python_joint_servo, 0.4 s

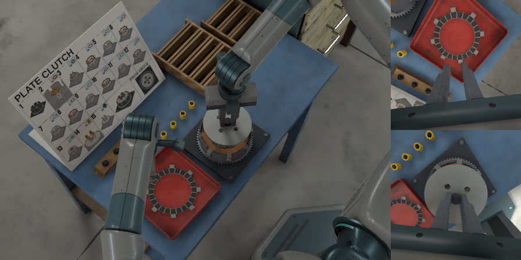R joints 115 11 -111 105 -69 70 -50, 520 24 913, 0 -1 -100, -70 -72 1, 20. L joints 95 49 -88 106 -85 95 -80, 587 277 907, 0 0 -100, -67 74 0, 24. Torso joints 591. Camera 191 574 2140, 28 -34 -90, -77 -63 0
right.servo_j([2.010, 0.199, -1.929, 1.836, -1.203, 1.228, -0.874])
right.gripper.move(0.020)
left.servo_j([1.663, 0.851, -1.531, 1.851, -1.483, 1.659, -1.401])
left.gripper.move(0.024)
torso.move(0.591)

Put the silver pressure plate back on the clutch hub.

right.servo_j([2.001, 0.195, -1.932, 1.835, -1.214, 1.219, -0.869])
right.gripper.move(0.000)
left.servo_j([1.663, 0.852, -1.530, 1.852, -1.483, 1.659, -1.401])
